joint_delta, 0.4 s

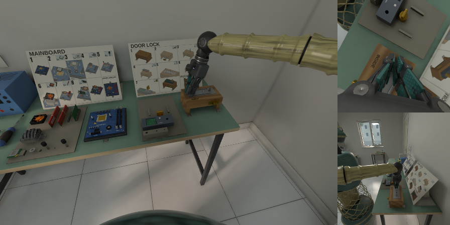R joints 110 27 71 88 123 76 -70, 779 7 910, -15 22 -96, 82 57 0, 8. Torso joints 489. Camera 132 12 1343, 73 12 -68, 16 -99 0

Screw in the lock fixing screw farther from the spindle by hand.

R569502414557476354963492
